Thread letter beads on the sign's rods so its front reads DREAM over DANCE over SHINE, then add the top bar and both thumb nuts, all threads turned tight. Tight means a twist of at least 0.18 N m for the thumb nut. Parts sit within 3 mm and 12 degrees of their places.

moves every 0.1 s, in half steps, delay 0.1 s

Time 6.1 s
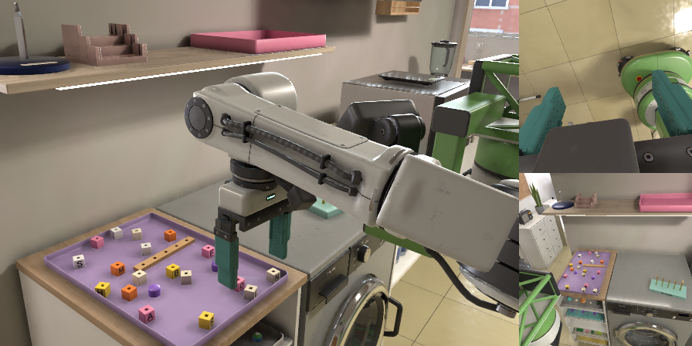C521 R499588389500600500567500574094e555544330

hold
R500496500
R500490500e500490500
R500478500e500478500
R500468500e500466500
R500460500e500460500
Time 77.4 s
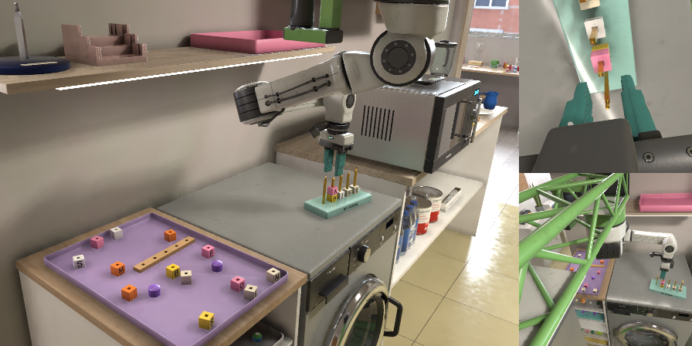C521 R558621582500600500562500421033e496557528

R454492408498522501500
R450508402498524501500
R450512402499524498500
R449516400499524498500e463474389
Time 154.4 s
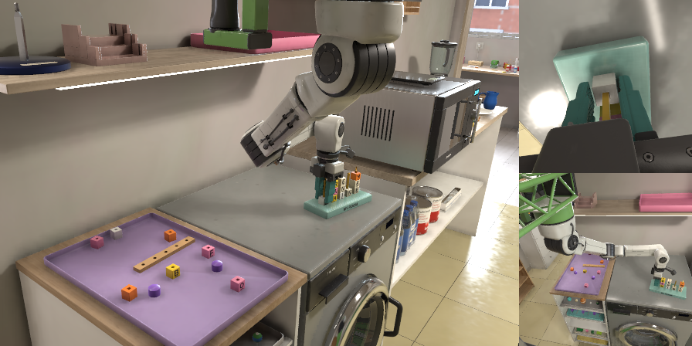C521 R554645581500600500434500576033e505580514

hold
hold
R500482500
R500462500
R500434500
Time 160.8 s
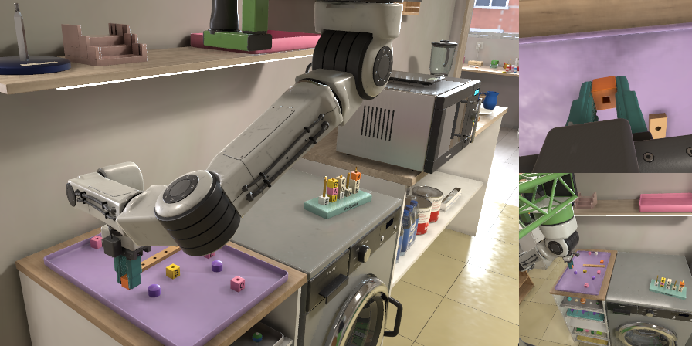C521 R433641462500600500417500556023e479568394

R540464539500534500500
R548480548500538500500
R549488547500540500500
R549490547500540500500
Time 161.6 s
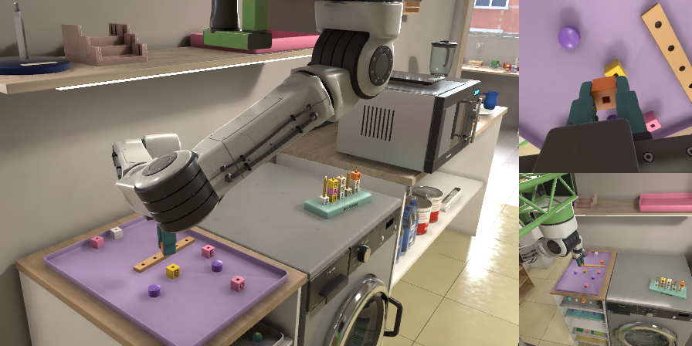C521 R452634481500600500459500591023e470564402

R550490549502540499500
R550490549500538500500
R550490549500538500500
R550492549500540500500
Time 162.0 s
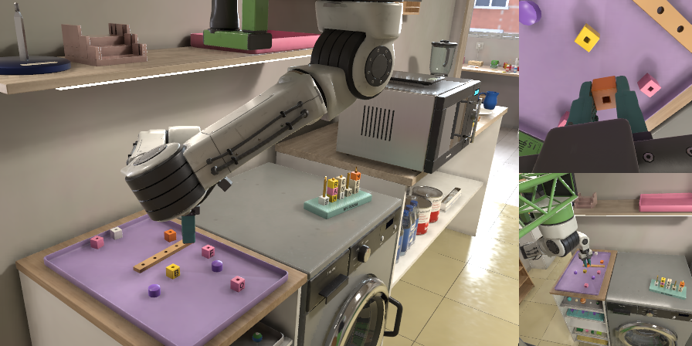C521 R463632492500600500487500599023e465563410

R549492547500540500500e473494551
R549490547500540500500e472492554
R550490549500540500500e474494558
R550492549502540499500e479498562
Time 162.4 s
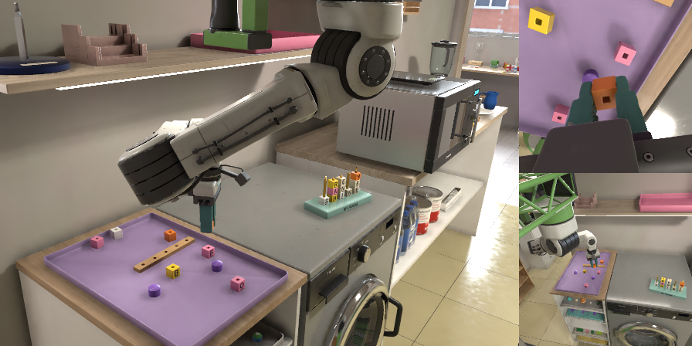C521 R474630502500600500517500599023e459562421

R550492549500538500500
R550490549500538500500
R550490549500540500500
R549490547500540500500
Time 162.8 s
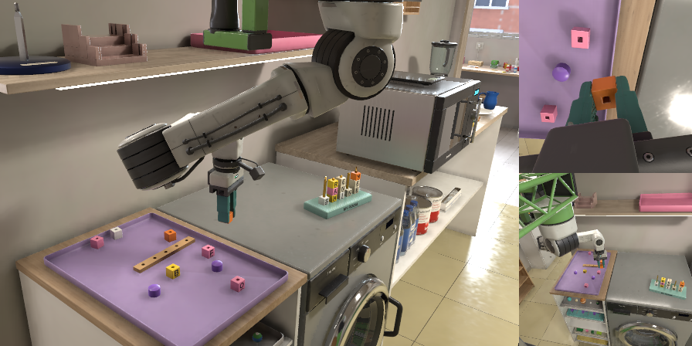C521 R484629512500600500544500590023e455562435

R550490549500540500500
R550492549501540497500e492492575
R550492549501540497500
R548490548500538500500
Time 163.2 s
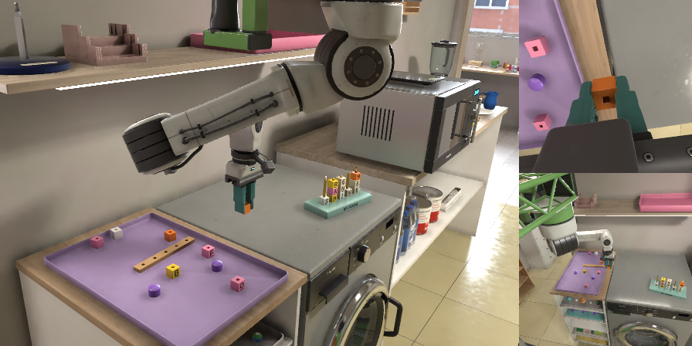C521 R495627523501600500568500573023e454561451

R549490547501538502500
R550490549500540500500
R550492549500540500500
R550492549502540499500e511484577
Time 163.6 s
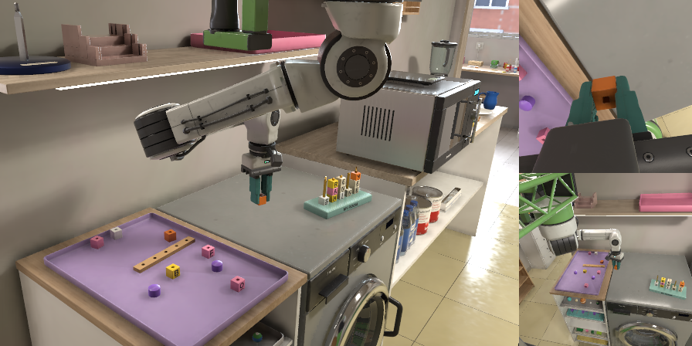C521 R505625533500600499586500550023e455560468

R550490549502540499500e515484575
R549490547500538500500
R549492547500538500500
R549492547500540500500
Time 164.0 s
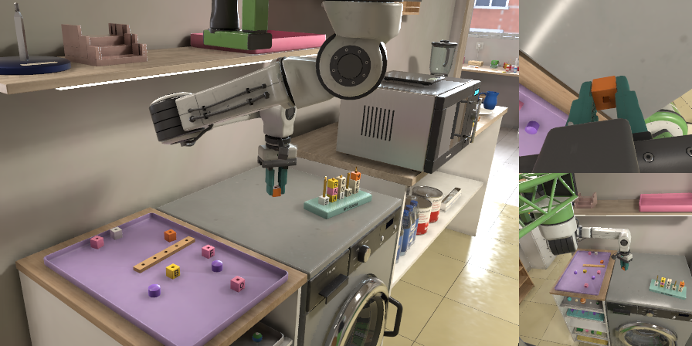C521 R516623543500600500597500524023e459557484

R549490550502540499500
R550490549502540499500
R550490549500540500500e534482568
R550492549501540502500e536480567
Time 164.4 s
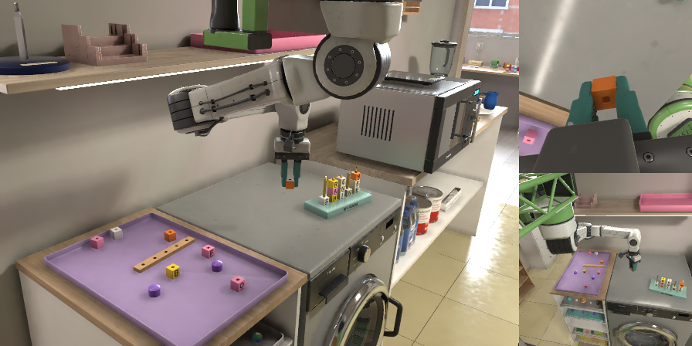C521 R526621554500600500600500494023e466555498

R550492549502538499500e539484561
R549490547502538499500
R549490547500540500500
R550494549500540500500
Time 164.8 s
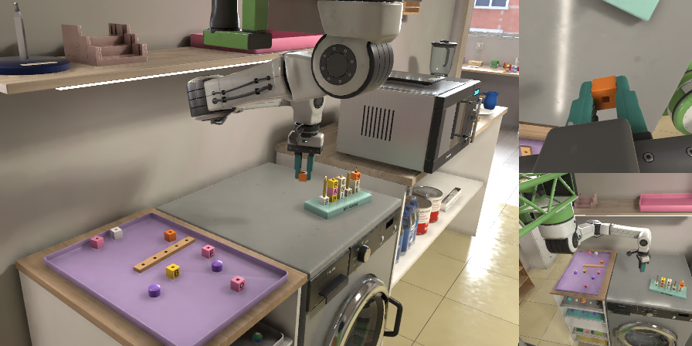C521 R538619566500600500593500462023e475552511

R550494549500540500500
R549496547502540499500
R549496547502538499500e552486548
R548498548503536501500e553484545
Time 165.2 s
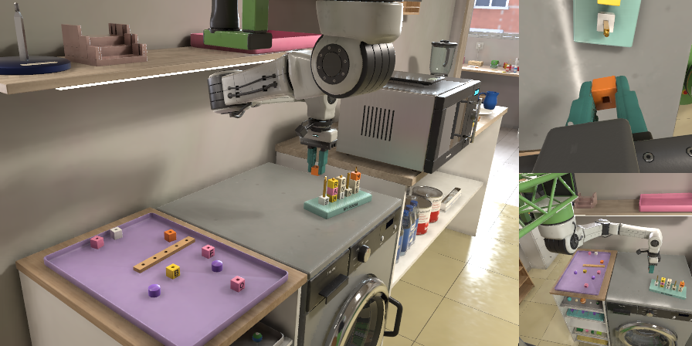C521 R547619574500600500580499440023e485550521

R546498545501536502500
R536498532500528500500
R522498522502518499500
R511498510502508499500
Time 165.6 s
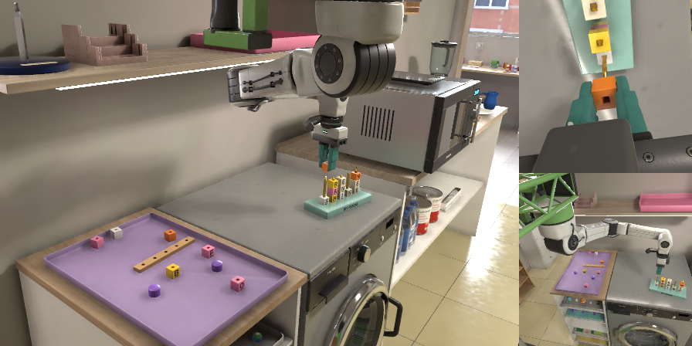C521 R555619582500600500566500425023e494548527

hold
hold
R500500500500500500500
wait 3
R493504497
R489510493498500501500
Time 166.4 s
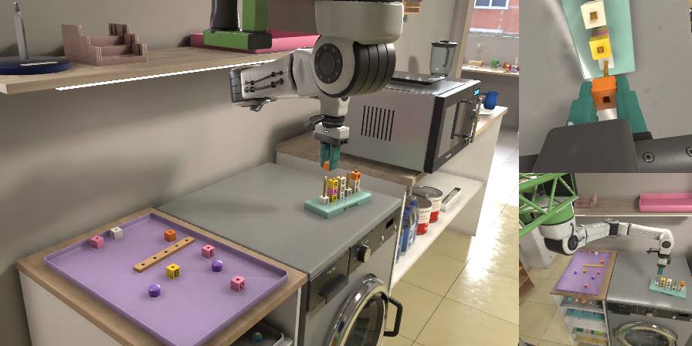C521 R556619582500600500565500424023e494548527

R490516492
R496518493
R498520497
R499522498
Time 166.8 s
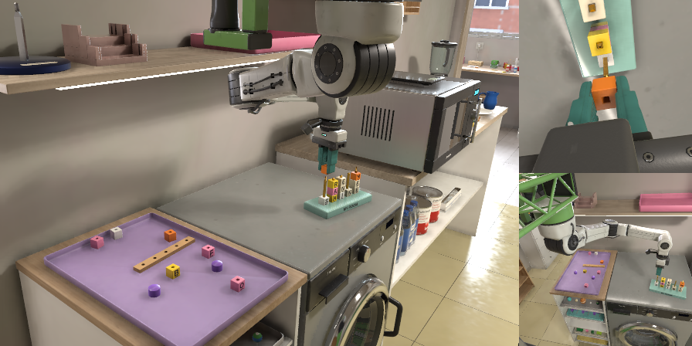C521 R554622581500600499565500424023e494551526

R500524500
R500524500
R500526500
R500528500e504508500
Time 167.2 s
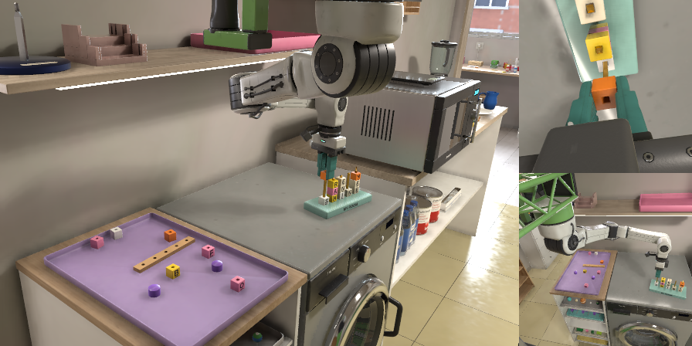C521 R554627581500600499565500424023e495554526

R500532500
R500536500
R500542500
R500540500
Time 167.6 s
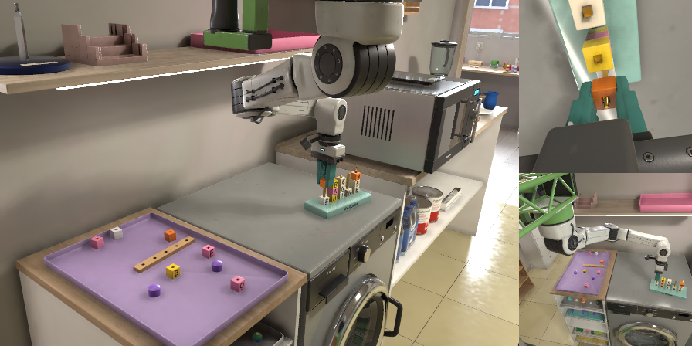C521 R554635581500600499565499424023e497557525

R500532500
R500520500500500500510
R500510500
hold
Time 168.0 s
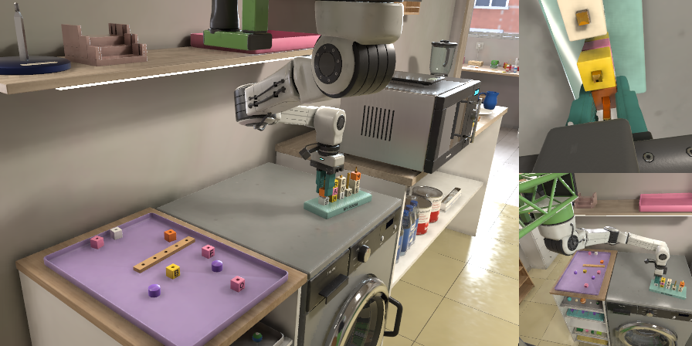C521 R554641581500600499565499424023e498560525

hold
hold
hold
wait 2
R500482500
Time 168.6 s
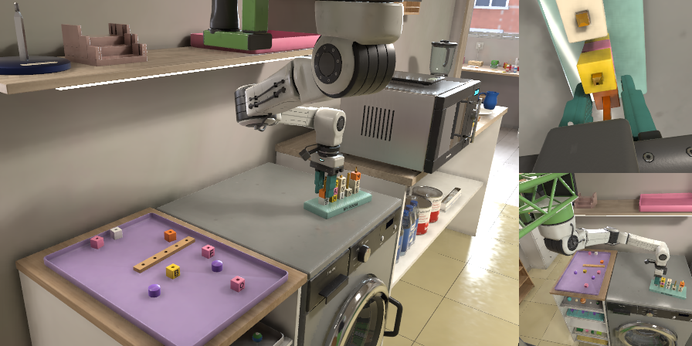C521 R554641581500600499565499424033e498560525

R500460500
R500430500e481460507
R496414498500498500500e476450507
R482418494500488500500
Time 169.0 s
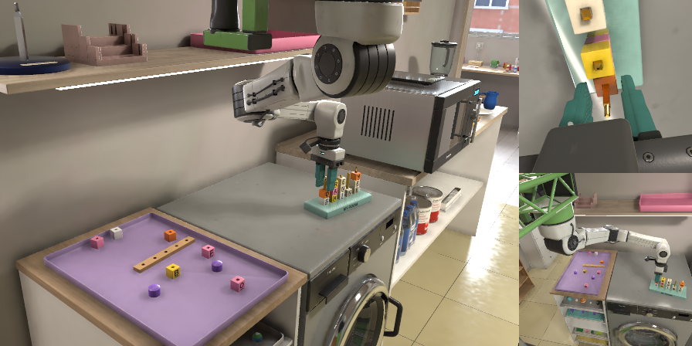C521 R554630581500600499565500424033e494552526

R467440487500476500500
R449470482500466500500
R440492478500462500500
R437504477500460500500
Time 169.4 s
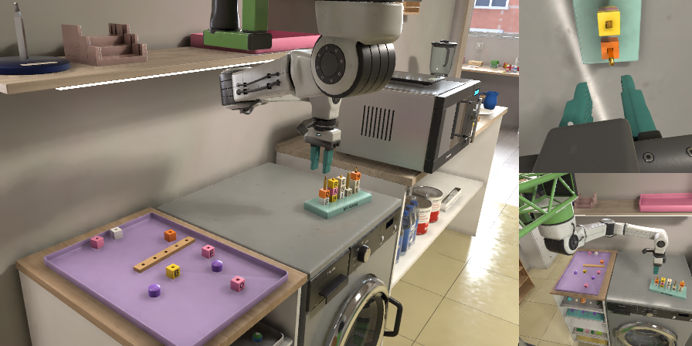C521 R544620577500600500581500441033e485550521

R435506478500460500500e456506461
R435506478498460501500e457504460
R434506476498462501500e458504458
R436508475500462500500e460506457
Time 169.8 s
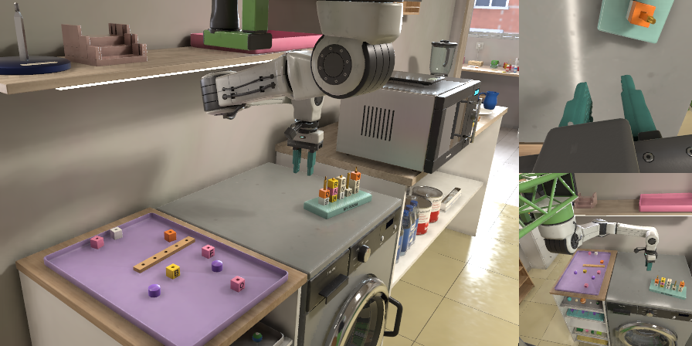C521 R532621573500600500593500463033e476551512

R437508477500460500500
R437510477500460500500
R437510477500460500500
R436508475500462500500
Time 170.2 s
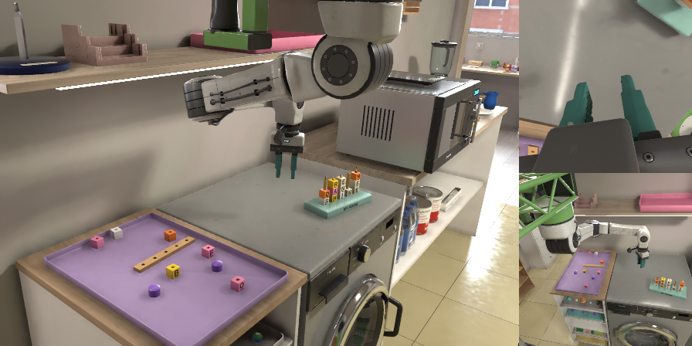C521 R518623568500600500600500492033e468554502

R435508478500462500500
R435508478500460500500e473504455
R435508478500460500500
R437508477498462501500
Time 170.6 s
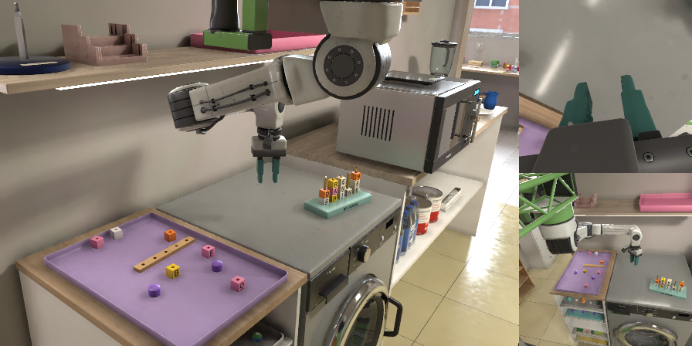C521 R505625564500600500598500521033e462555492

R437508477498462501500
R437508477500460500500
R434508476500460500500e482504455
R435510478500462500500e484502458
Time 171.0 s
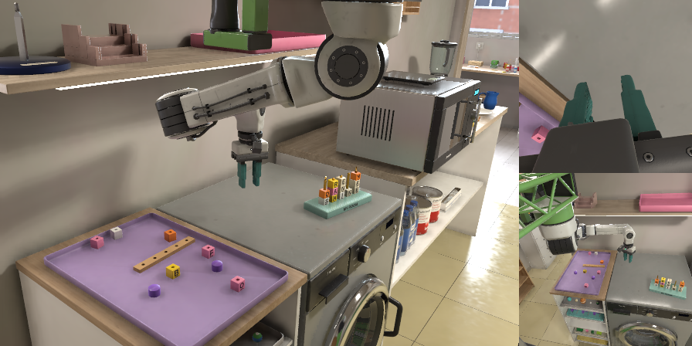C521 R491627559500600500588500548033e459557482

R435508478500462500500e488506461
R437508477500460500500e488506461
R437508477500460500500
R437508477500462500500
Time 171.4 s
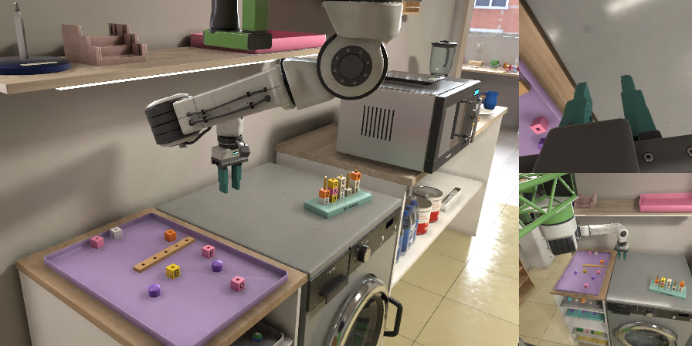C521 R476629553501600500568500573033e456558474

R435508478500462500500
R435508478499460503500
R437508477499460503500
R437508477500460500500e495502473
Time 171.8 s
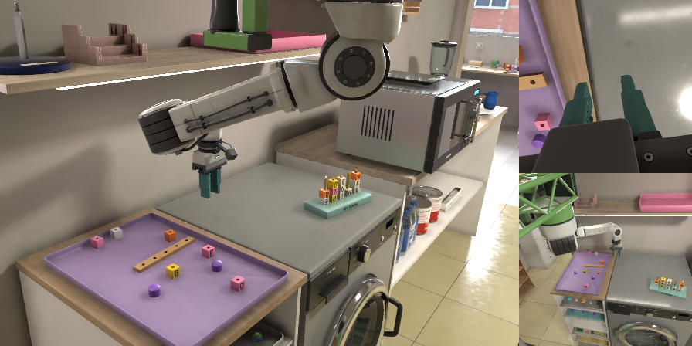C521 R464631549500600500548500588033e455560467

R434510476500462500500e496500474
R435508478500462500500e498502478
R435508478500460500500e499504479
R437508477500460500500e499504482
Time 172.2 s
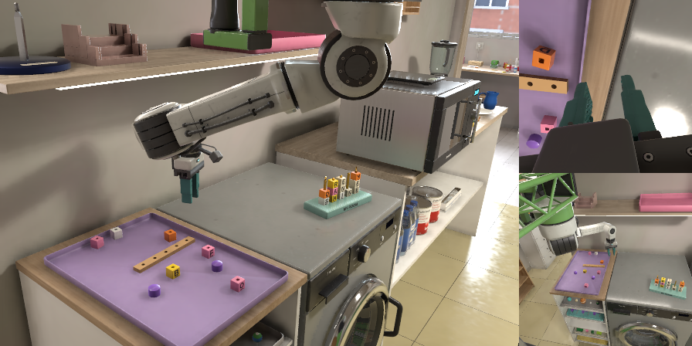C521 R450633544501600500521500598033e455560463

R437508477501462502500e498502485
R435508478501462502500
R435508478500460500500
R436510475500460500500
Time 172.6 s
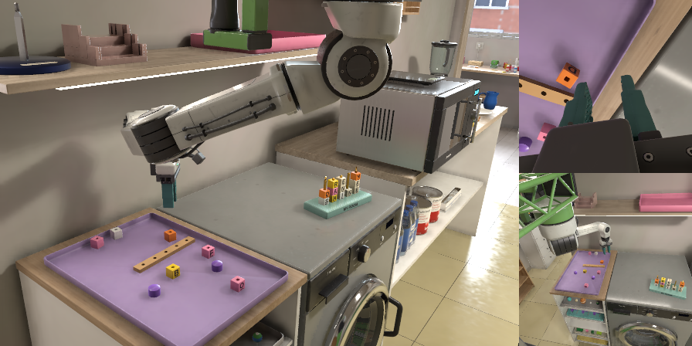C521 R437635540500600500492500600033e455561460

R437508477500460500500
R437508477499462503500
R435508478499462503500
R435508478500460500500e498492508
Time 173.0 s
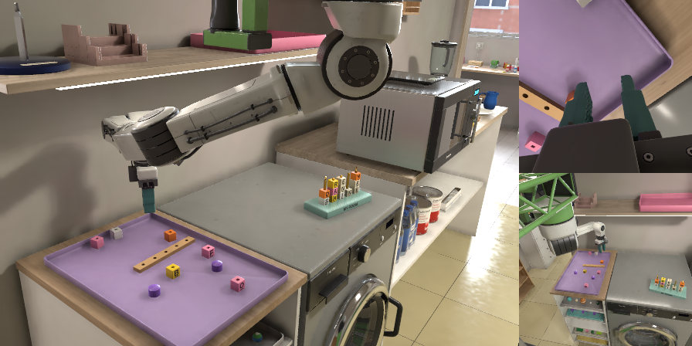C521 R423637535500600500464500593033e455561460

R437508477500460500500e497490514
R440508478501464502500
R444506480501466502500
R456504485500474500500
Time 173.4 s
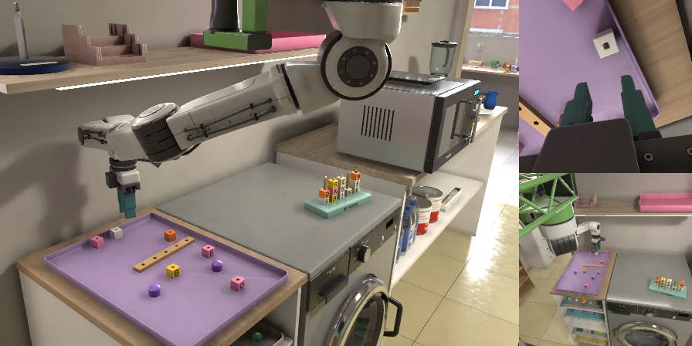C521 R410639530500600500439500580033e455560463

R470502490498482501500
R485502495
hold
hold
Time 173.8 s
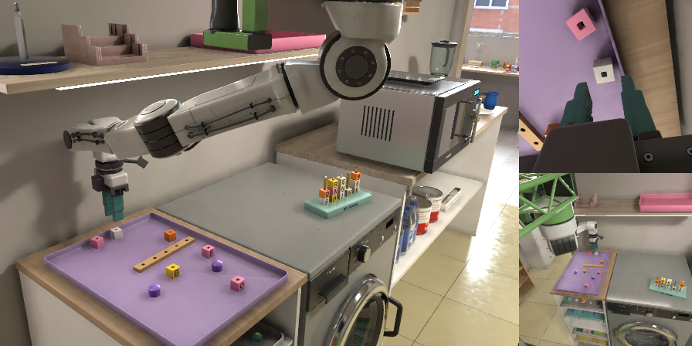C521 R405639528500600500431500572033e455559466

hold
R502510499
R503522501
R504534500
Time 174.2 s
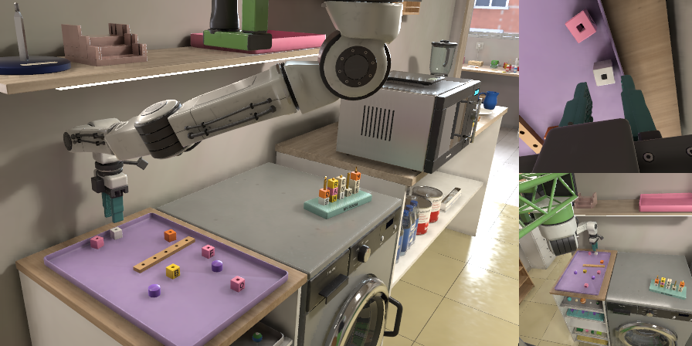C521 R405642528500600500431500572033e455560467

R504538500
R502534499
R500524500
R500512500
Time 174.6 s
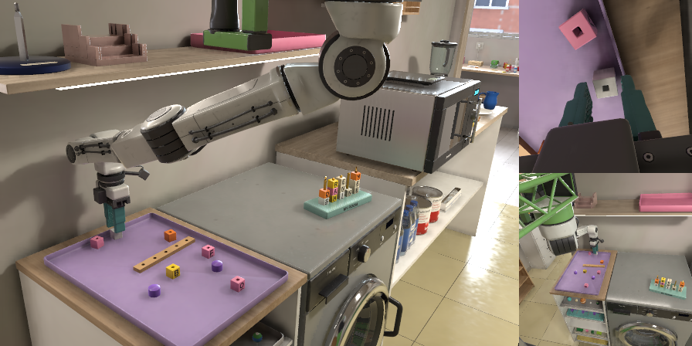C521 R405649528500600500431500572033e457563470

hold
hold
R502500499500498500481
hold
hold
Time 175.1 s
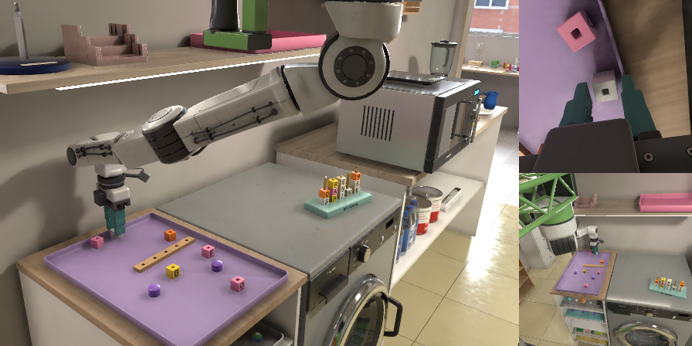C521 R405649528500600500430500572033e457564470

R500498500
hold
hold
hold
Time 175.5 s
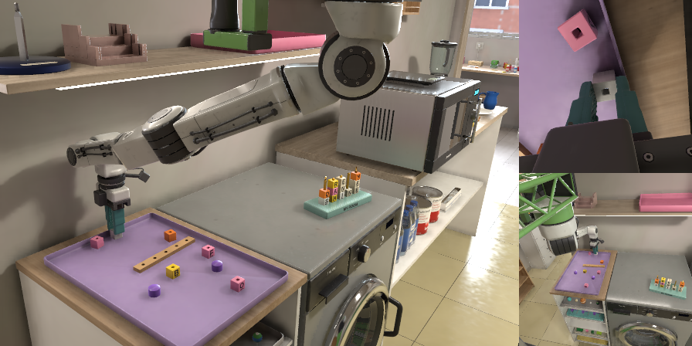C521 R405649528500600500430500572023e457563470

hold
R500480500
R500460500500502500500
R507436503500506500500e483474468
R519426508500514500500e480470463
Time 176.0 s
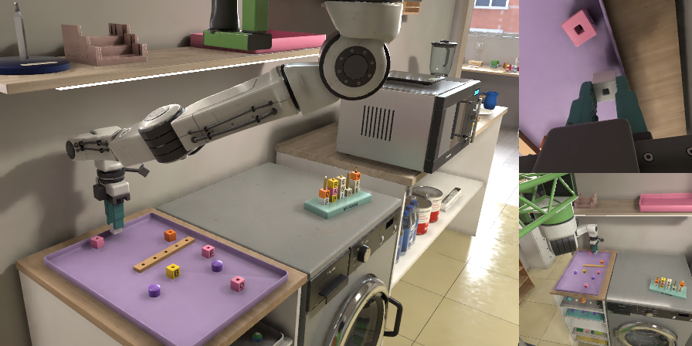C521 R406642528500600500432500573023e455561466

R540438516500524500500e485480467
R561464524501534497500e494494478
R574482530499540498500
R575486532500540500500
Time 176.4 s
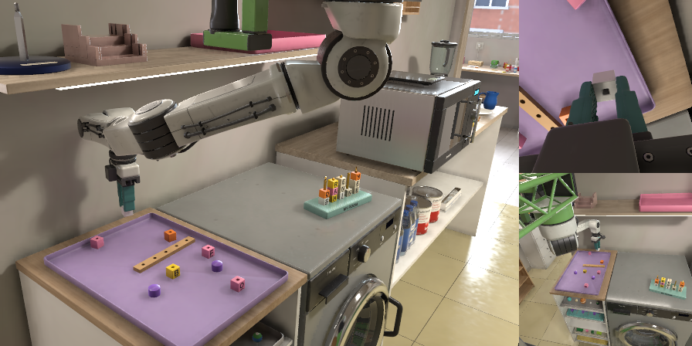C521 R417633533500600500450500587023e453558460

R575488532500540500500
R577488531499540498500
R577488531499540498500e501498509
R575490532499540498500e500494512
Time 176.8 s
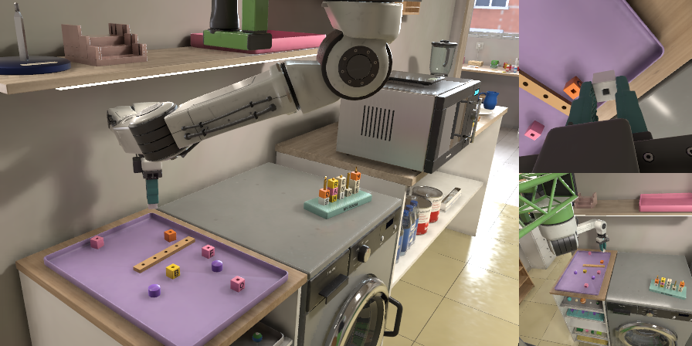C521 R433630540499600500477500597023e454559460

R575490532502540499500e500496516
R577488531500540500500
R575488532500540500500
R575488532499540498500
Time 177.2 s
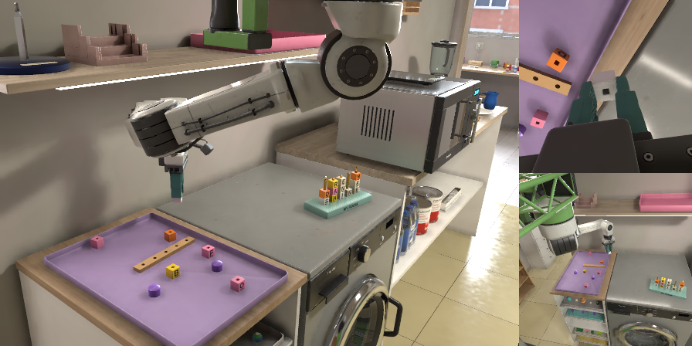C521 R449628546499600500507500600023e454558464

R575490532499540498500
R574488530500540500500e503492533
R576488529500540500500e505490535
R577488531500540500500e507492538
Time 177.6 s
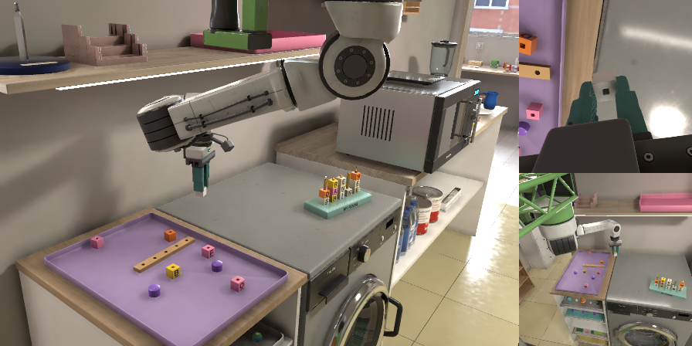C521 R467625554500600500539500592023e455557471

R575490532500540500500e510494543
R575490532499540498500e512494544
R575488532501540497500e513492546
R577488531502540499500
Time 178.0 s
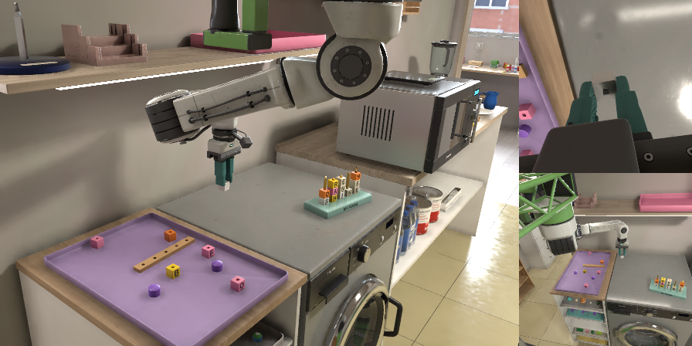C521 R481624560500600500561500579023e458556481

R575488532500540500500
R575488532500540500500
R575488532500540500500
R576490529500540500500e526488554
